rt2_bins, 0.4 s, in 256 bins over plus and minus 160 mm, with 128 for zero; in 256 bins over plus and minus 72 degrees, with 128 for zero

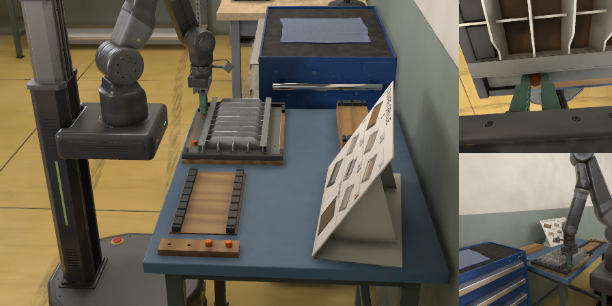R 297 86 39, 0 -1 -100, 0 -100 1, 13. Base. Camera 584 -1817 853, -10 89 -45, 100 9 -3

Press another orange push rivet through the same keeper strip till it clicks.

0 128 128 122 128 128 128 255 128 128 128
